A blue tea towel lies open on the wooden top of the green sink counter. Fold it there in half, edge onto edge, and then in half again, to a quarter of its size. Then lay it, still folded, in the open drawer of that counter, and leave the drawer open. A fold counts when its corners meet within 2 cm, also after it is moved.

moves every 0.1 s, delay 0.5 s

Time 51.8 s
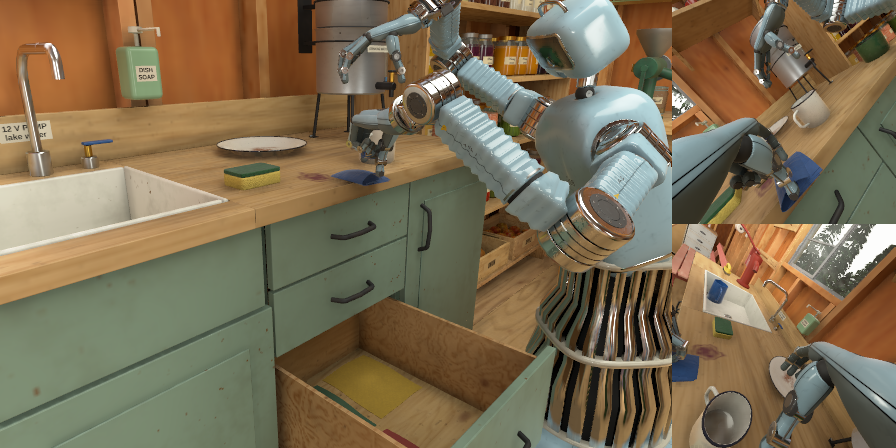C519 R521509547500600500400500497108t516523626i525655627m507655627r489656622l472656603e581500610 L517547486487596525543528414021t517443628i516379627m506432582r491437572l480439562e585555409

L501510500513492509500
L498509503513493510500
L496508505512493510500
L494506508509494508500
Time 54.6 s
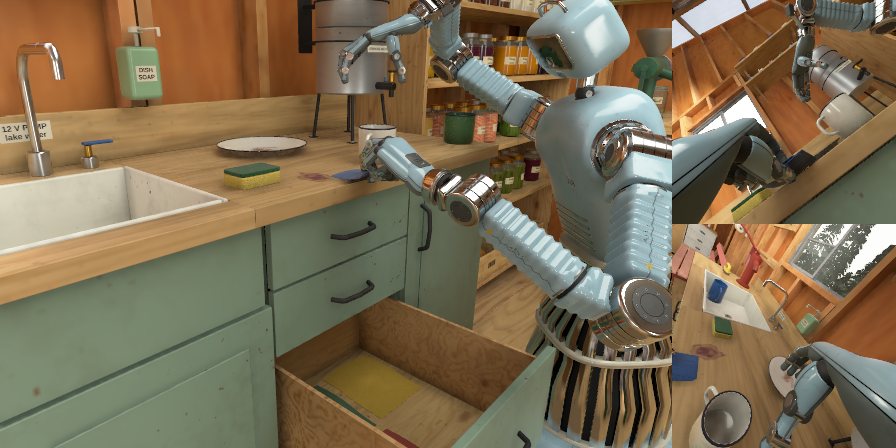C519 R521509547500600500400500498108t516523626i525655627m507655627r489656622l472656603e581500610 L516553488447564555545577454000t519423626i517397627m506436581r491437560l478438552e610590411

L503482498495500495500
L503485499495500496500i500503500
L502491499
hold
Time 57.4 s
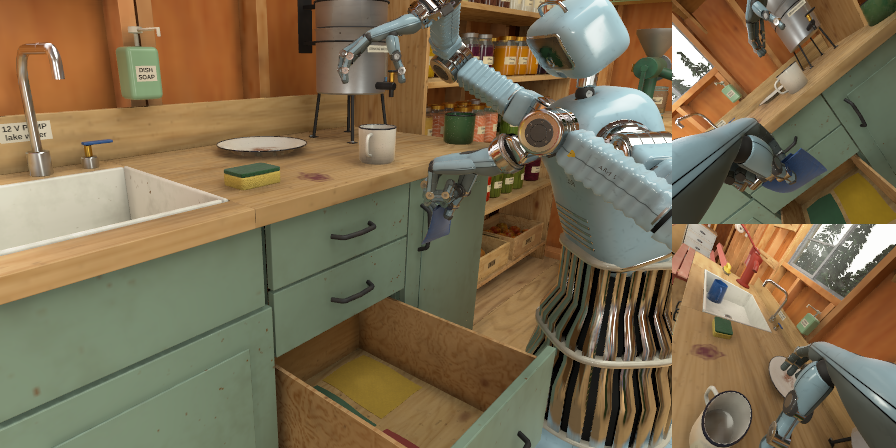C519 R521509547500600500400500498108t516523626i525655627m507655627r489656622l472656603e581500610 L549568464495600506573508432000t519424627i518400627m507435581r490436560l479438553e628559392

L511547497490500490500
L511547498490500490500e486504502
L510547498491500490500e485513504
L510547497491500490500e486520506
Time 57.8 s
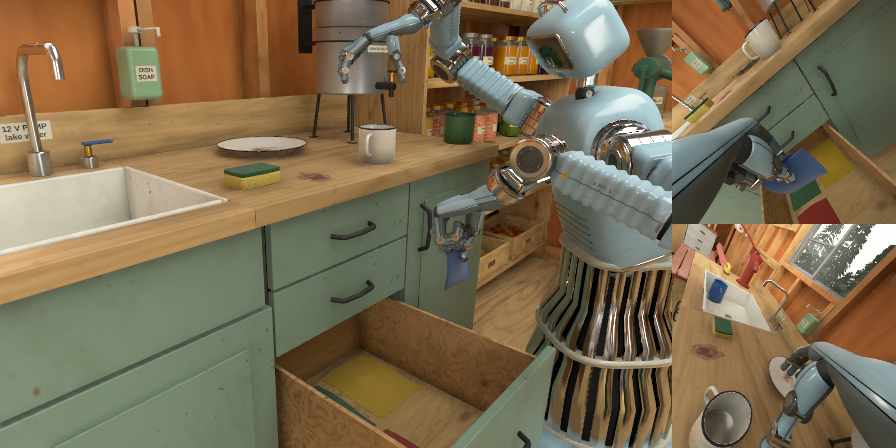C519 R521509547500600500400500498108t516523626i525655627m507655627r489656622l472656603e581500610 L556588460512599490572484432000t519424627i518400627m507435581r490436560l479438553e631556391

L511548497491500491500
L509548498492500492500
L507548499494500494500
L504548499497500497500
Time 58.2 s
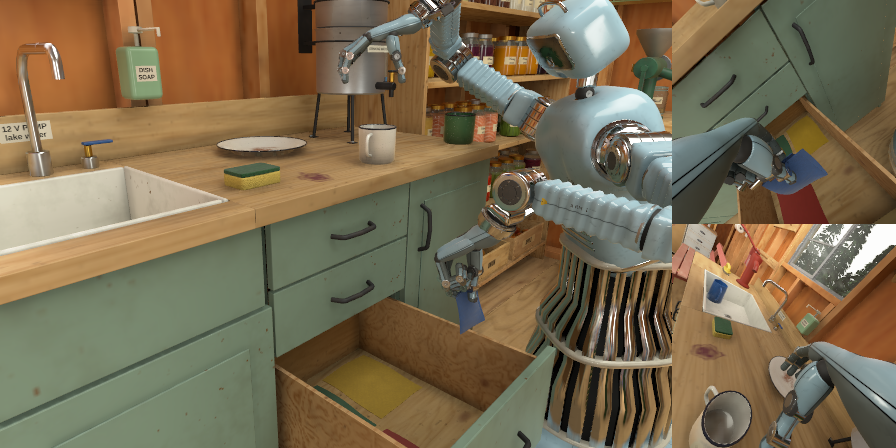C519 R521509547500600500400500498108t516523626i525655627m507655627r489656622l472656603e581500610 L561609458527593475568463436000t519424627i518400627m507435581r490436560l479438553e626555391

L502549499499500499500
L502549499499500500500
L502547499499501500500
L501543499
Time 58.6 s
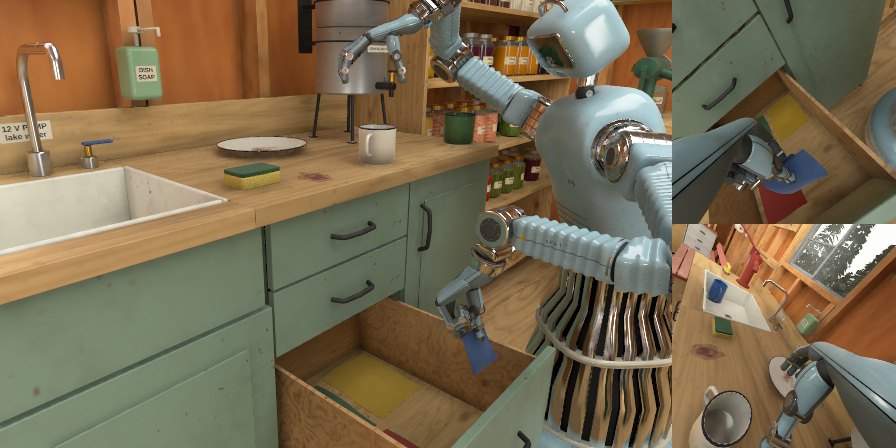C519 R521509547500600500400500498108t516523626i525655627m507655627r489656622l472656603e581500610 L566630456539585464562447442000t519424627i518400627m507435581r490436560l479438553e621565394

L501534500499500500500
L501518500
hold
hold
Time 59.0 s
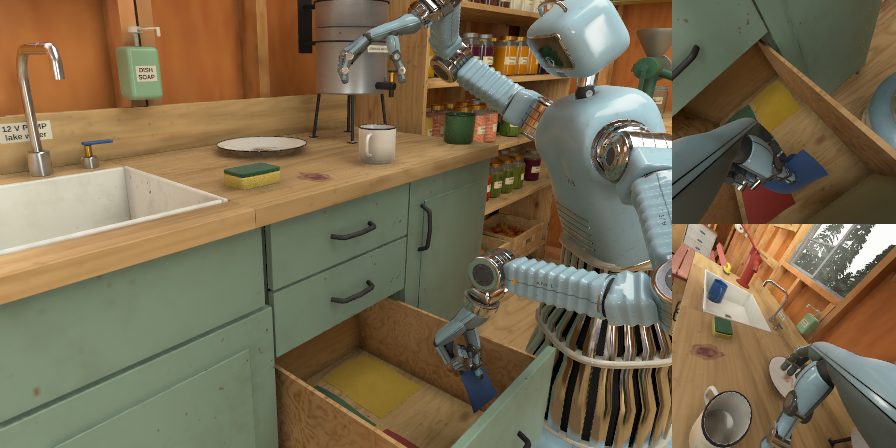C519 R521509547500600500400500498108t516523626i525655627m507655627r489656622l472656603e581500610 L567651456542582462560443444000t519424627i518400627m507435581r490436560l479438553e622577399

hold
hold
hold
hold
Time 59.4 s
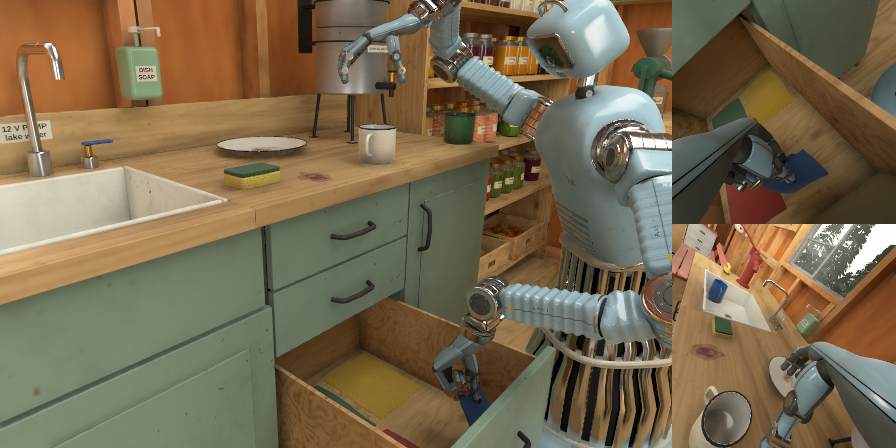C519 R521509547500600500400500498108t516523626i525655627m507655627r489656622l472656603e581500610 L567663455542582461559442444000t519424627i518400627m507435581r490436560l479438553e623584403

hold
hold
hold
L497510503
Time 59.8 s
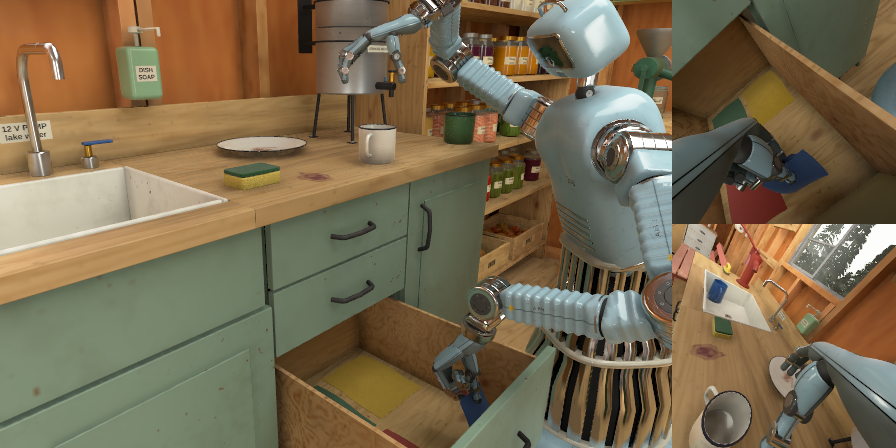C519 R521509547500600500400500498108t516523626i525655627m507655627r489656622l472656603e581500610 L567663455542582461560443444000t519424627i518400627m507435581r490436560l479438553e623584403

L493520507
L489522511
L485518513
L484516515
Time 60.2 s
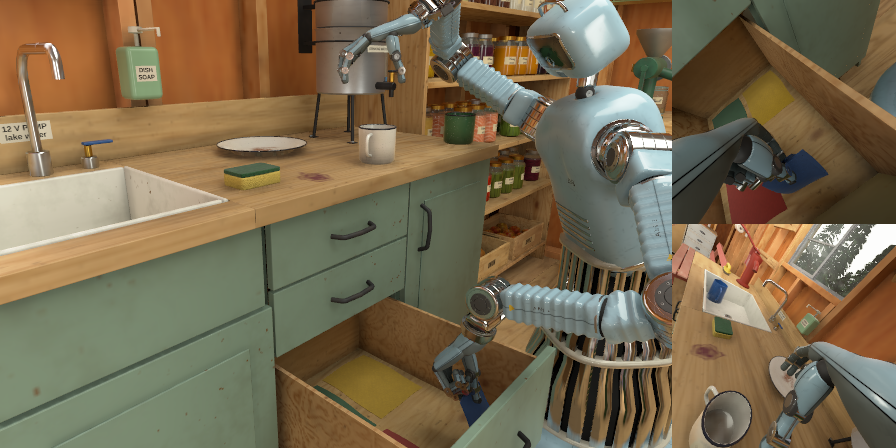C519 R521509547500600500400500498108t516523626i525655627m507655627r489656622l472656603e581500610 L567663455542582461560443444000t519424627i518400627m507435581r490436560l479438553e623584403

L484515515
L484515515
L484515515
L484516515
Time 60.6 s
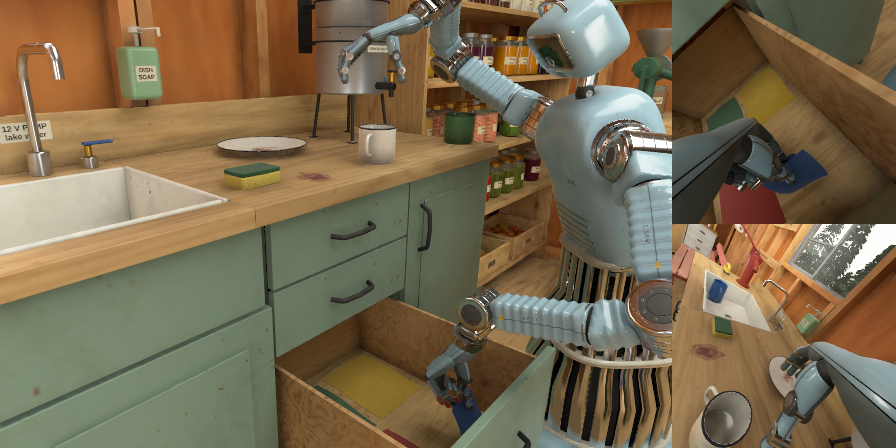C519 R521509547500600500400500498108t516523626i525655627m507655627r489656622l472656603e581500610 L564671459542582461559442444000t519424627i518400627m507435581r490436560l479438553e621589407

L485516515
L487514513
L490511510
L494506506
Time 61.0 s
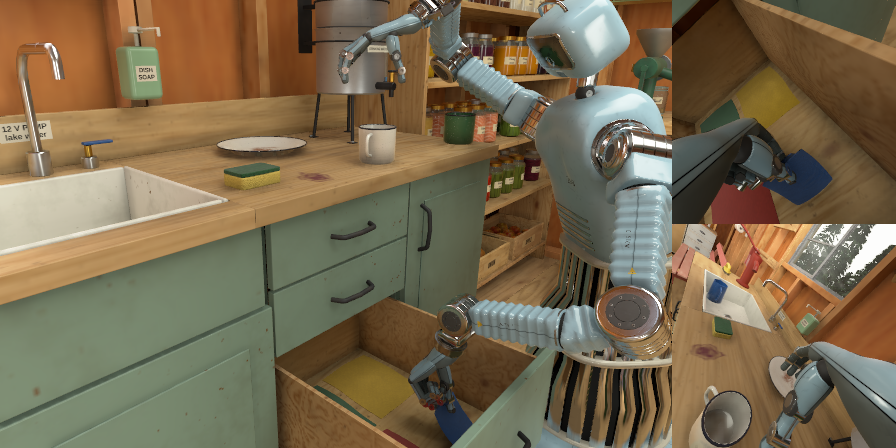C519 R521509547500600500400500498108t516523626i525655627m507655627r489656622l472656603e581500610 L557678465542582461559442444000t519424627i518400627m507435581r490436560l479438553e614595415

Li500504499
hold
L500499499
hold
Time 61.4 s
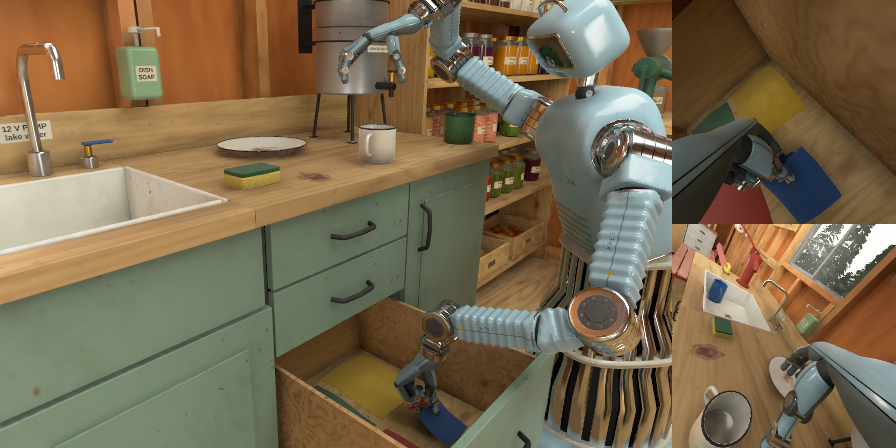C519 R521509547500600500400500498108t516523626i525655627m507655627r489656622l472656603e581500610 L551684471542582461559442444000t519424627i517399627m507435581r490436560l479438553e608600423

hold
L500500500
Lt498497499i500502499m501501497r500500501l501501501
L499499501t498503500i500495500m501499499r500500502l501500502
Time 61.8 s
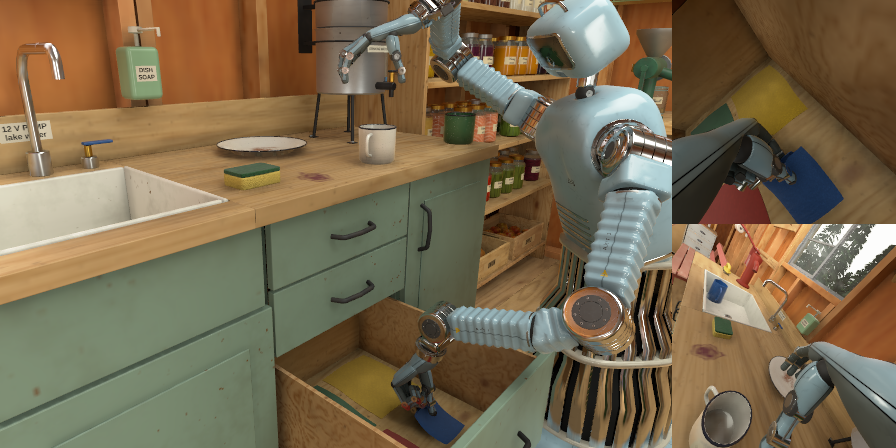C519 R521509547500600500400500497108t516523626i525655627m507655627r489656622l472656603e581500610 L550685472542582461559442444000t519424627i517398627m507435581r490436560l479438553e607601425

L498498502t497512501i499487500m501498500r500501509l501501507
L498498502t498513500i500486500r500501506l500501504
L498498502t498511501m500497500r500500503l500500502
L497497503t498509501i500496500m500498500r500500503l501500502
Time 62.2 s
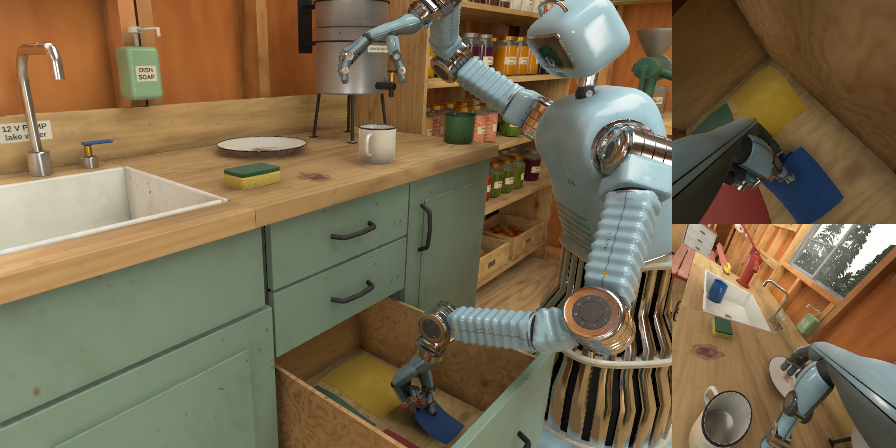C519 R521509547500600500400500498108t516523626i525655627m507655627r489656622l472656603e581500610 L550685472542582461559443444000t519424627i517398627m507435581r490436560l479438553e607601425

L497496503m500498501r500501504
L497495503t499504498r500500503l501500502
L498492502t501496498r500499502l501500502
L499486501
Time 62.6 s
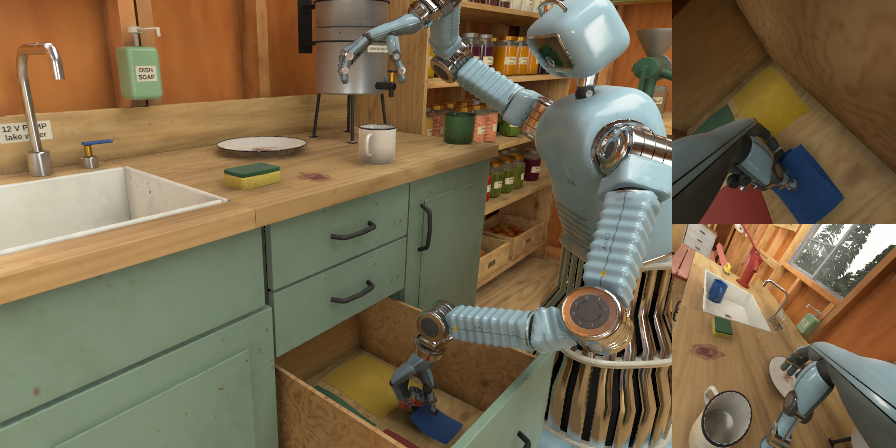C519 R521509547500600500400500498108t516523626i525655627m507655627r489656622l472656603e581500610 L549685473542582461560443444009t517434627i516385627m507434581r491437567l479439558e606601426

L500480499t500496499l501500502
L501474497
L502473495
L501476494
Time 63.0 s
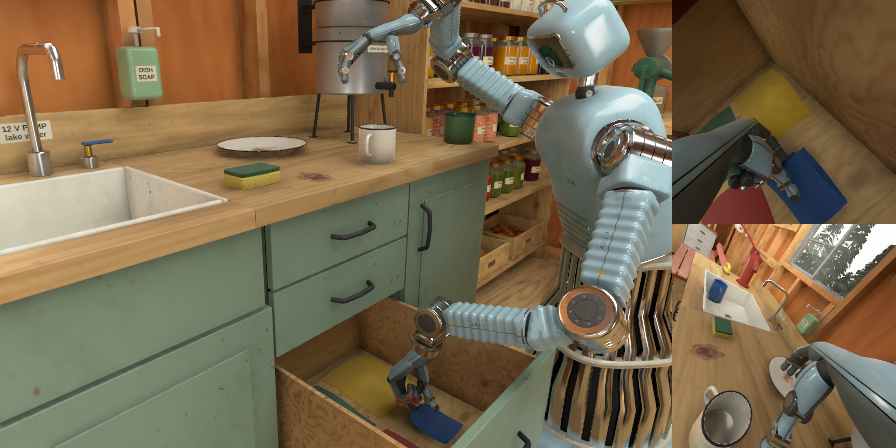C519 R521509547500600500400500498108t516523626i525655627m507655627r489656622l472656603e581500610 L547683474542582461560443444021t516444628i516383627m507430582r491437570l479439561e605600426

L501483495t499499500
hold
hold
hold
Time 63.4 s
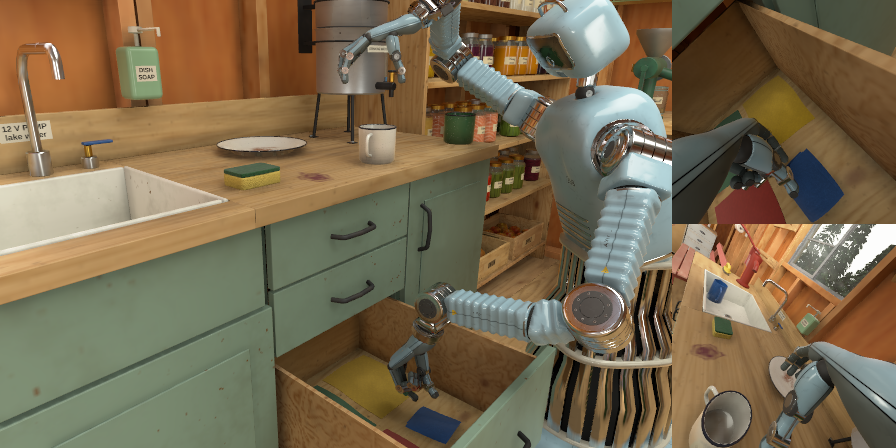C519 R521509547500600500400500498108t516523626i525655627m507655627r489656622l472656603e581500610 L547673473541582461560443444018t517440627i516383627m507430582r491437572l480439563e605598423

hold
L501486496t499512500i500487500
L502470492t499522500i500475500
L503459489t499525501i500472500
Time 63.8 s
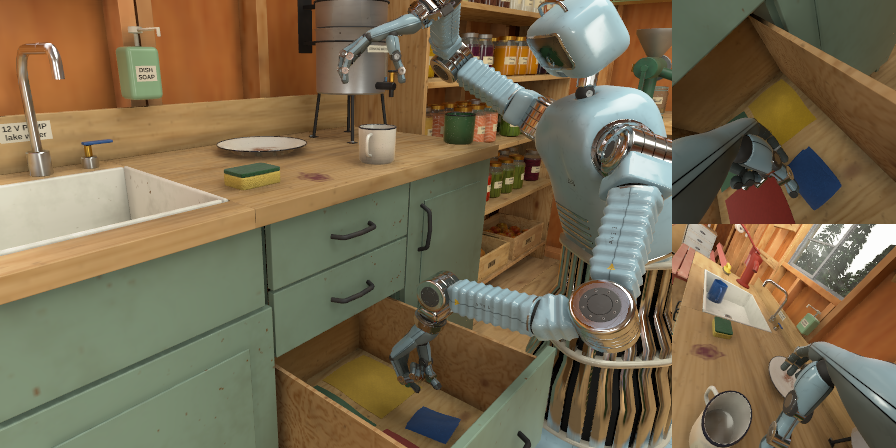C519 R521509547500600500400500497108t516523626i525655627m507655627r489656622l472656603e581500610 L548668472542582461560443444018t517440627i516383627m507430582r491437572l480439563e605595419

L504454487t499525499i500476499
L504450487501500500500t500515499
L503448487t500512498
L502448488502500501500
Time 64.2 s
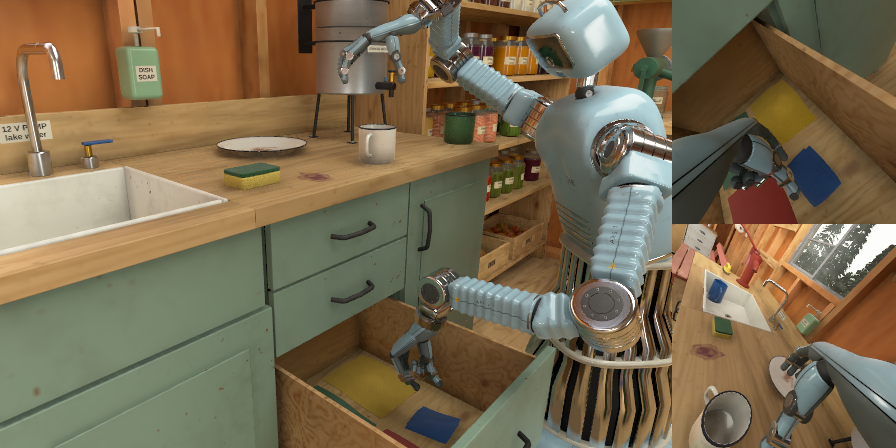C519 R521509547500600500400500498108t516523626i525655627m507655627r489656622l472656603e581500610 L548664471542582461560443444027t517447628i516374628m507431582r491437572l480439563e605594419

L500448489502500502500
L500449489502500502500
L499451490503500502500
L500459492
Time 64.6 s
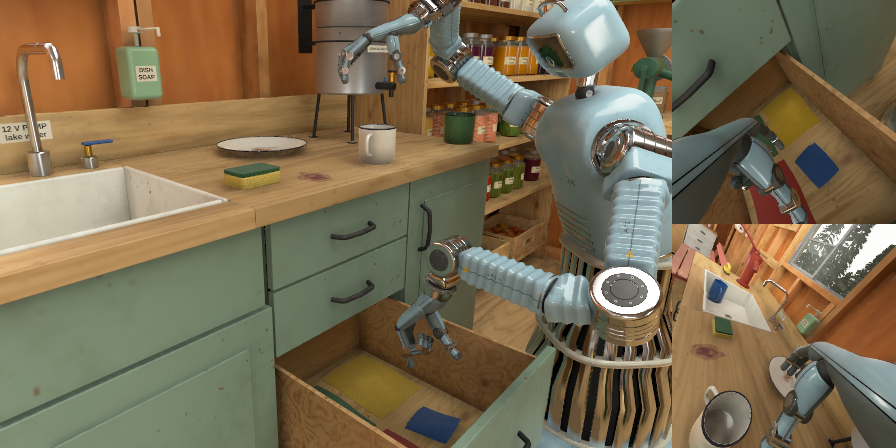C519 R521509547500600500400500497108t516523626i525655627m507655627r489656622l472656603e581500610 L549643465541583462560444443069t516474628i516345627m507431582r491437572l480439563e606586410

L500468494502500501500
L500482496
hold
Lt500501499
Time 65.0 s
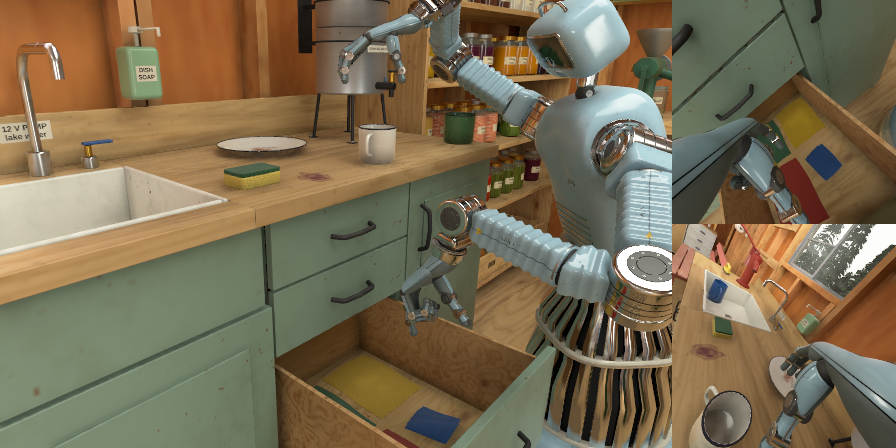C519 R521509547500600500400500498108t516523626i525655627m507655627r489656622l472656603e581500610 L549621461537586464562448441073t516477627i516345627m507431582r491437572l480439563e606574403

hold
hold
hold
hold
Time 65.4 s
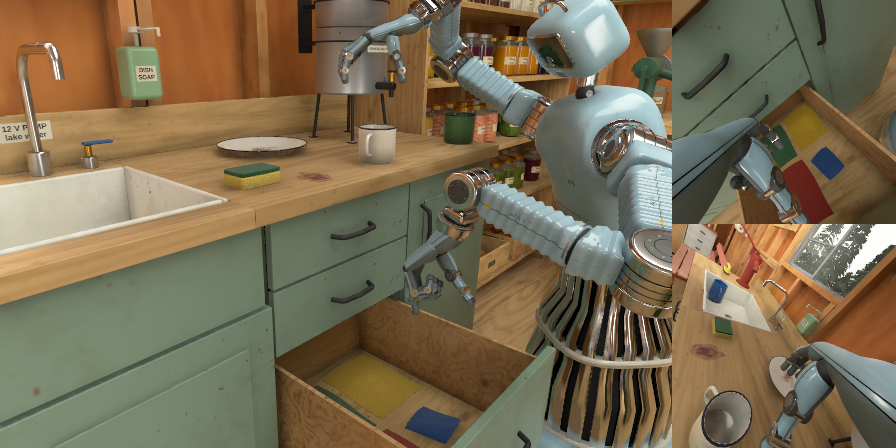C519 R521509547500600500400500498108t516523626i525655627m507655627r489656622l472656603e581500610 L549610459536587466563451440073t516478627i516345627m507431582r491437572l480439563e607567400

hold
hold
hold
hold
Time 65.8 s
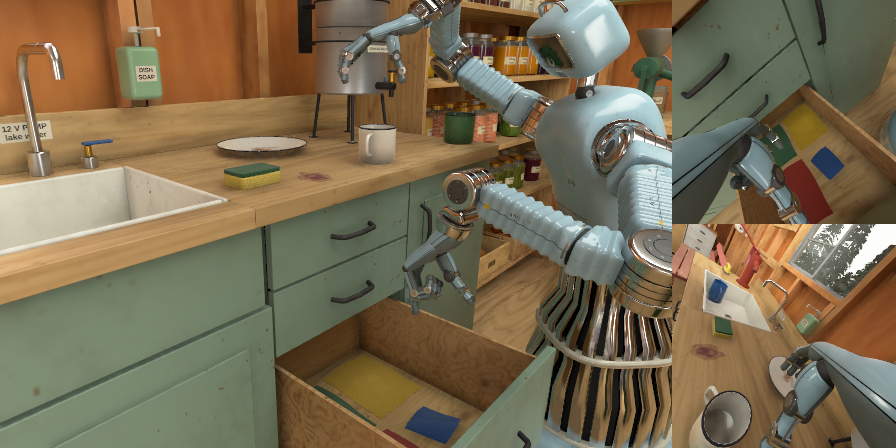C519 R521509547500600500400500498108t516523626i525655627m507655627r489656622l472656603e581500610 L549610459536587466563451440074t516479626i516345627m507431582r491437572l480439563e607567400

hold
hold
hold
hold
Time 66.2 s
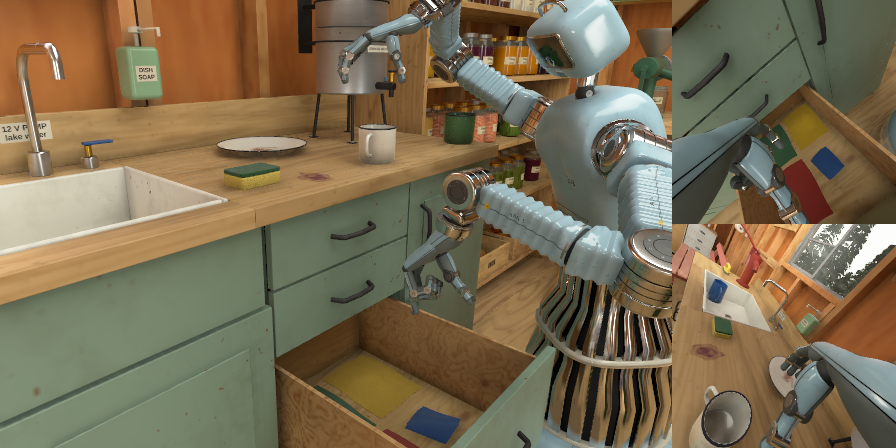C519 R521509547500600500400500498108t516523626i525655627m507655627r489656622l472656603e581500610 L549610459536587466563451440074t516479626i516345627m507431582r491437572l480439563e607567400

hold
hold
hold
hold
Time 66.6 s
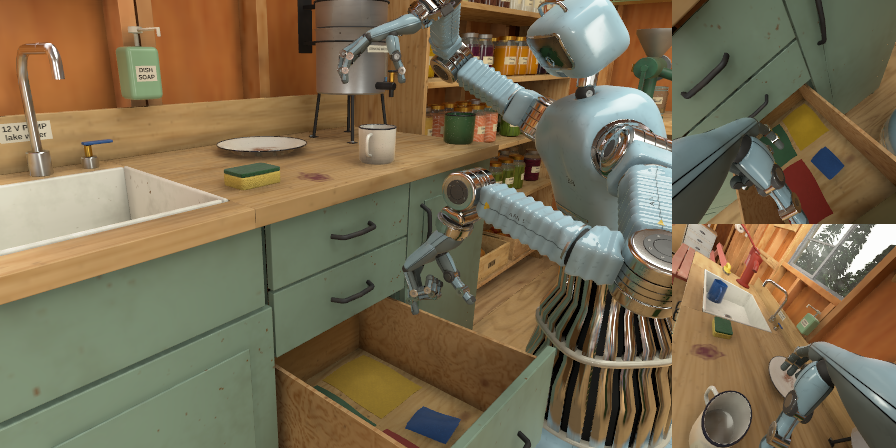C519 R521509547500600500400500498108t516523626i525655627m507655627r489656622l472656603e581500610 L549610459536587466563451440074t516479626i516345627m507431582r491437572l480439563e607567400

hold
hold
hold
hold
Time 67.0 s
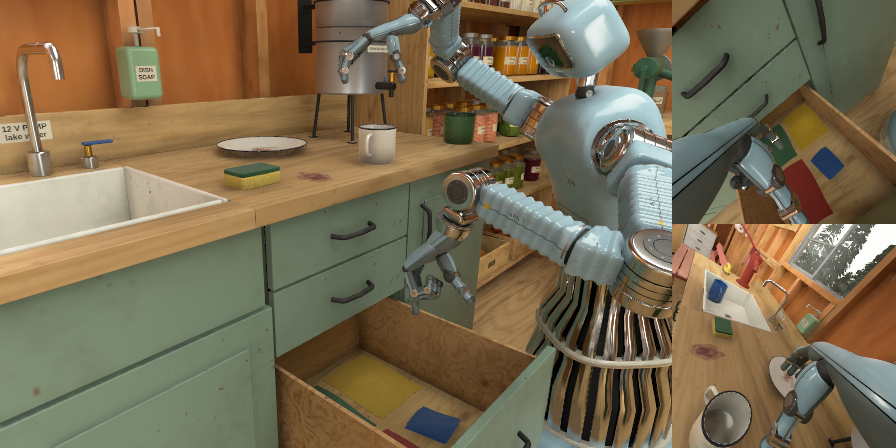C519 R521509547500600500400500498108t516523626i525655627m507655627r489656622l472656603e581500610 L549610459536587466563451440074t516479626i516345627m507431582r491437572l480439563e607567400

hold
hold
hold
hold
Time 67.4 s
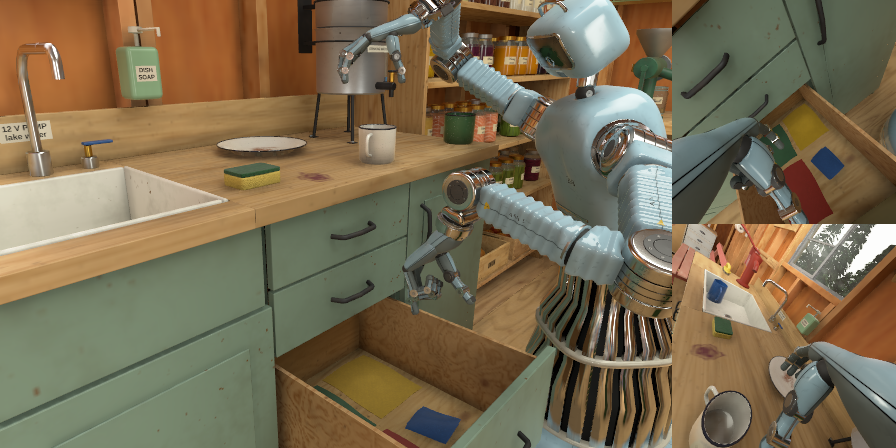C519 R521509547500600500400500498108t516523626i525655627m507655627r489656622l472656603e581500610 L549610459536587466563451440074t516479626i516345627m507431582r491437572l480439563e607567400

hold
hold
hold
hold
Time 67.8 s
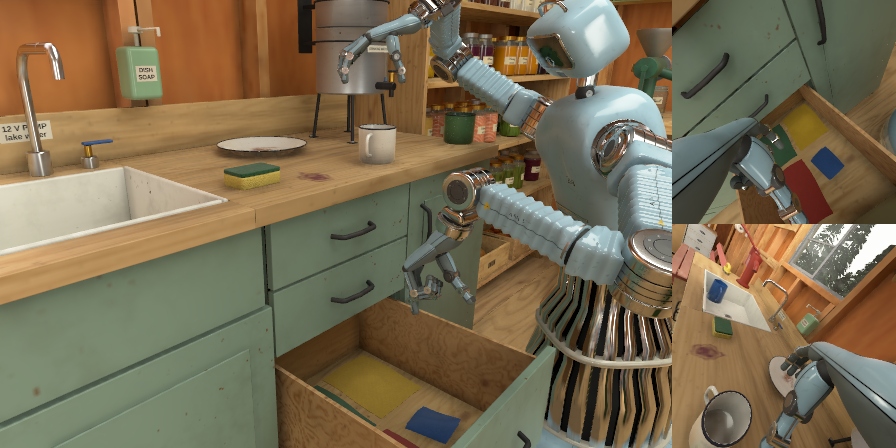C519 R521509547500600500400500498108t516523626i525655627m507655627r489656622l472656603e581500610 L549610459536587466563451440074t516479626i516345627m507431582r491437572l480439563e607567400

hold
hold
hold
hold
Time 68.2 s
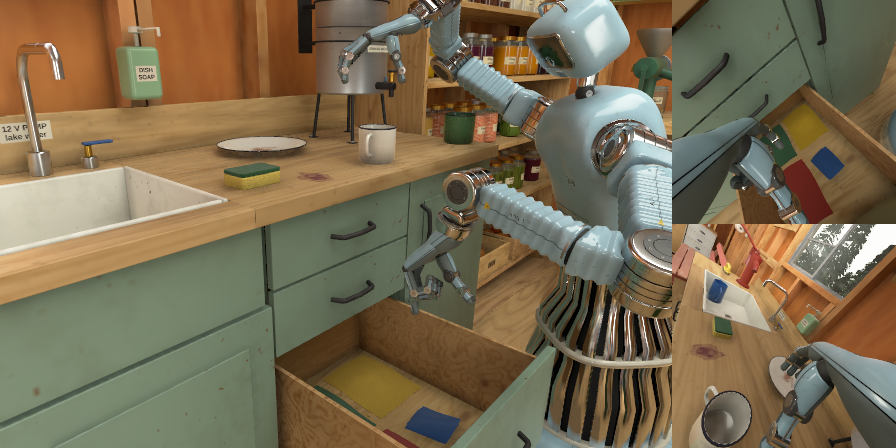C519 R521509547500600500400500498108t516523626i525655627m507655627r489656622l472656603e581500610 L549610459536587466563451440074t516479626i516345627m507431582r491437572l480439563e607567400

hold
hold
hold
hold
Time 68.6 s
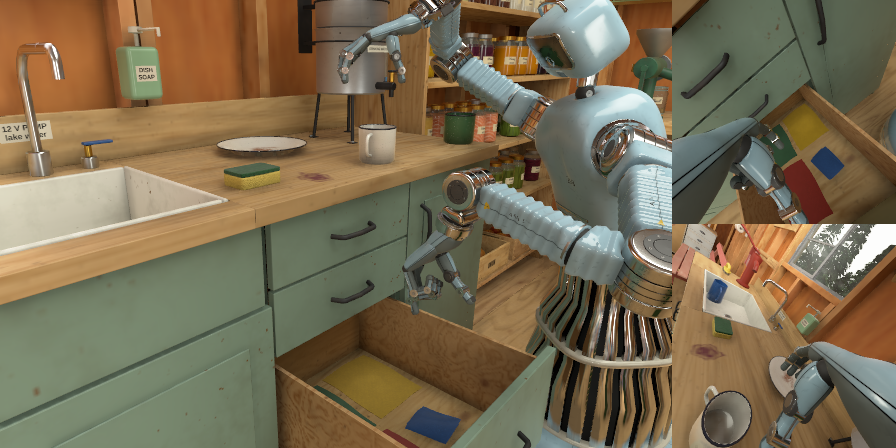C519 R521509547500600500400500498108t516523626i525655627m507655627r489656622l472656603e581500610 L549610459536587466563451440074t516479626i516345627m507431582r491437572l480439563e607567400

hold
hold
hold
hold
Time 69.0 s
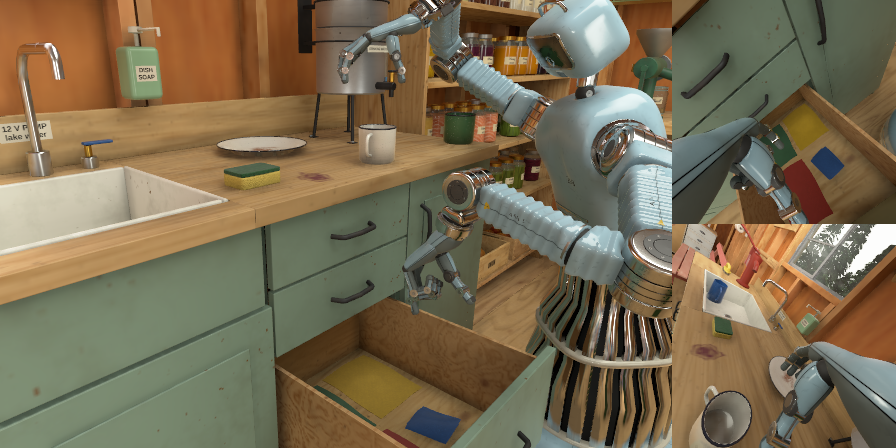C519 R521509547500600500400500498108t516523626i525655627m507655627r489656622l472656603e581500610 L549610459536587466563451440074t516479626i516345627m507431582r491437572l480439563e607567400

hold
hold
hold
hold
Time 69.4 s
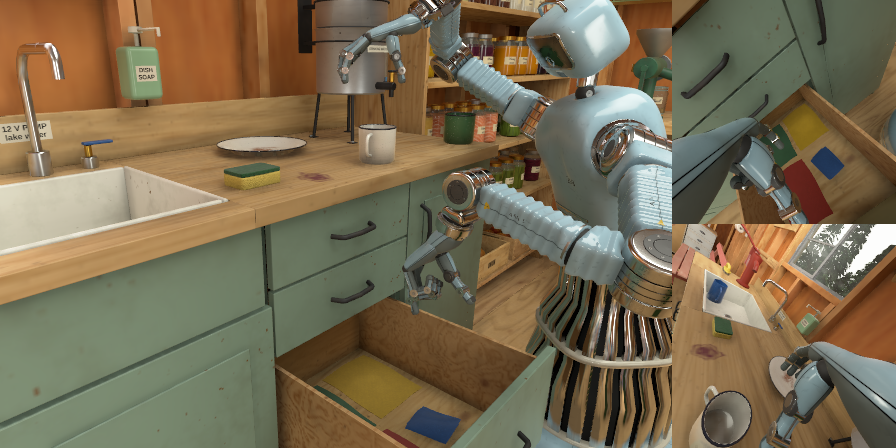C519 R521509547500600500400500498108t516523626i525655627m507655627r489656622l472656603e581500610 L549610459536587466563451440074t516479626i516345627m507431582r491437572l480439563e607567400

hold
hold
hold
hold
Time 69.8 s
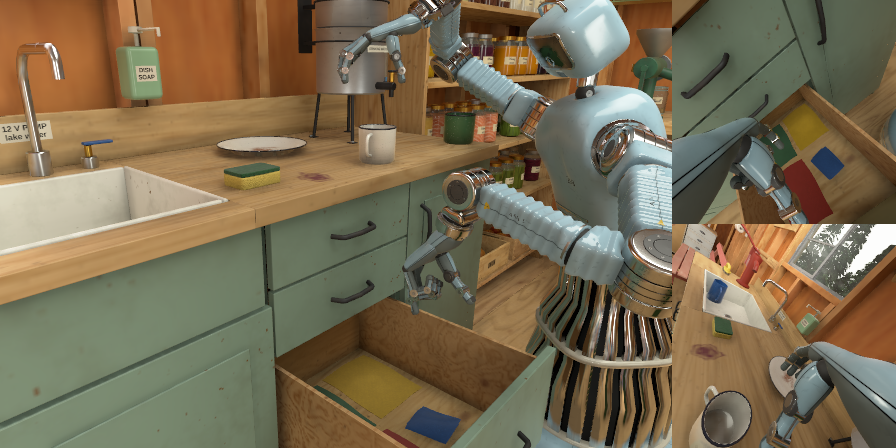C519 R521509547500600500400500498108t516523626i525655627m507655627r489656622l472656603e581500610 L549610459536587466563451440074t516479626i516345627m507431582r491437572l480439563e607567400

hold
hold
hold
hold
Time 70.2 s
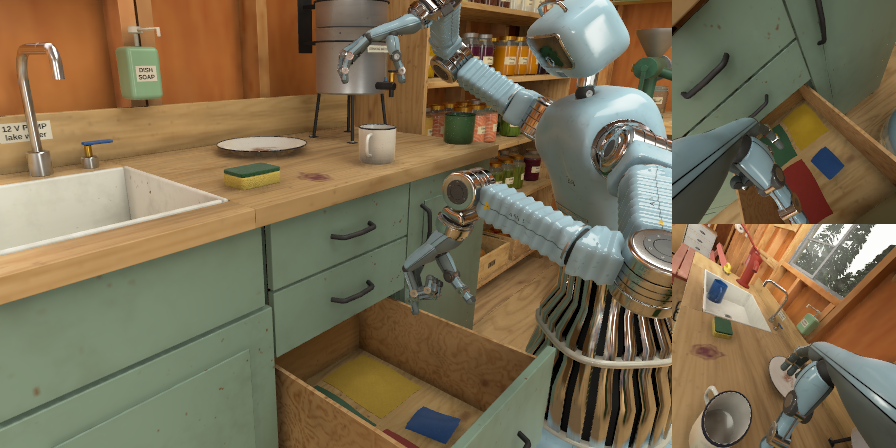C519 R521509547500600500400500498108t516523626i525655627m507655627r489656622l472656603e581500610 L549610459536587466563451440074t516479626i516345627m507431582r491437572l480439563e607567400

hold
hold
hold
hold
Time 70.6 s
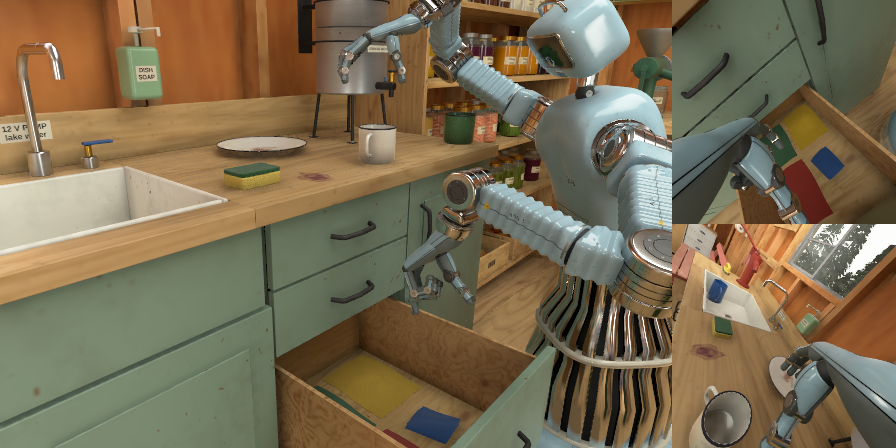C519 R521509547500600500400500498108t516523626i525655627m507655627r489656622l472656603e581500610 L549610459536587466563451440074t516479626i516345627m507431582r491437572l480439563e607567400

hold
hold
hold
hold
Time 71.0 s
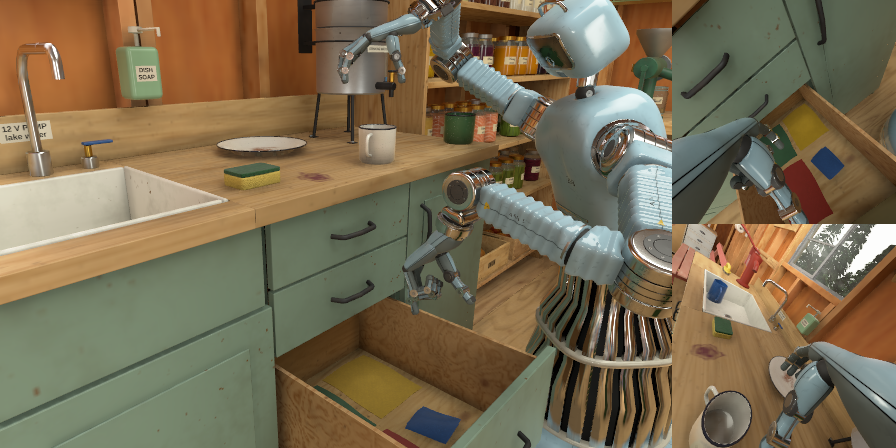C519 R521509547500600500400500498108t516523626i525655627m507655627r489656622l472656603e581500610 L549610459536587466563451440074t516479626i516345627m507431582r491437572l480439563e607567400

hold
hold
hold
hold
